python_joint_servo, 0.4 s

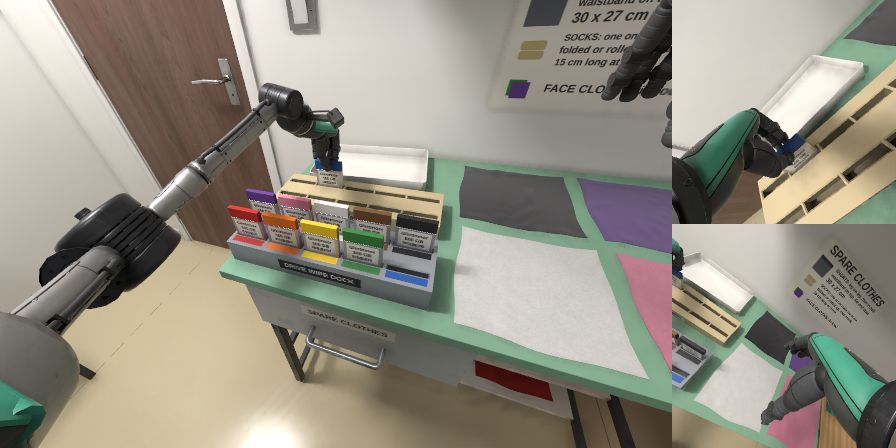R joints 105 41 -52 108 -111 110 -126, 511 -145 1129, 0 0 -100, 100 0 0, 96, tips 15 -12 123, 21 106 124, 4 106 125, -13 107 122, -28 104 102. L joints 79 36 -47 65 54 -65 7, 735 272 901, 8 1 -100, -98 18 -8, 4, tips 16 -36 124, 21 -57 125, 4 -53 126, -13 -50 122, -28 -51 109. Torso joints 179. Base. Head 20 30. Camera 176 31 1231, 69 30 -66, 33 -94 -7
right.servo_j([1.828, 0.721, -0.904, 1.877, -1.935, 1.915, -2.199])
right.gripper.move(0.096)
right.move_thumb(0.015, -0.012, 0.123)
right.move_index(0.021, 0.106, 0.124)
right.move_middle(0.004, 0.106, 0.125)
right.move_ring(-0.013, 0.107, 0.122)
right.move_little(-0.028, 0.104, 0.102)
left.servo_j([1.377, 0.631, -0.829, 1.132, 0.941, -1.129, 0.127])
left.gripper.move(0.004)
left.move_thumb(0.016, -0.036, 0.124)
left.move_index(0.021, -0.057, 0.125)
left.move_middle(0.004, -0.053, 0.126)
left.move_ring(-0.013, -0.050, 0.122)
left.move_little(-0.028, -0.051, 0.109)
torso.move(0.179)
base.move(0.000, 0.000, 0.000)
head.move(0.349, 0.523)

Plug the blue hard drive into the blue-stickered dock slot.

left.servo_j([1.384, 0.630, -0.827, 1.132, 0.942, -1.136, 0.127])
left.gripper.move(0.000)
left.move_thumb(0.018, -0.066, 0.110)
left.move_index(0.020, -0.041, 0.118)
left.move_middle(0.005, -0.043, 0.120)
left.move_ring(-0.012, -0.045, 0.120)
